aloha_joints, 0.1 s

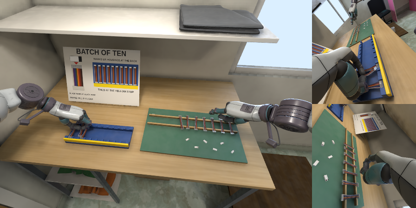R joints 119 79 -122 121 41 -19 13, 639 -336 88, 41 -10 -91, 57 80 17, 0, tips 44 96 117, 40 136 149, 7 50 81. L joints 99 69 -100 94 129 -49 -80, 630 356 23, 1 -9 -100, -14 99 -9, 0, tips 24 -47 132, 28 -69 136, 9 -55 83. Torso joints 469. Base. Head 0 46. Camera 203 0 631, 70 0 -72, 0 -100 0
[1.733, 1.208, -1.751, 1.649, 2.245, -0.856, -1.402, 0.00, 0.024, -0.047, 0.132, 0.028, -0.069, 0.136, 0.009, -0.055, 0.083, 2.078, 1.375, -2.133, 2.107, 0.708, -0.329, 0.227, 0.00, 0.044, 0.096, 0.117, 0.040, 0.136, 0.149, 0.007, 0.050, 0.081, 0.469, 0.000, 0.000, 0.000, -0.001, 0.798]

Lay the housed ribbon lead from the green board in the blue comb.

[1.738, 1.208, -1.743, 1.649, 2.245, -0.883, -1.414, 0.00, 0.024, -0.048, 0.132, 0.028, -0.066, 0.134, 0.009, -0.054, 0.083, 2.078, 1.375, -2.133, 2.107, 0.708, -0.329, 0.227, 0.00, 0.044, 0.096, 0.117, 0.041, 0.136, 0.149, 0.007, 0.050, 0.080, 0.469, 0.000, 0.000, 0.000, -0.001, 0.798]
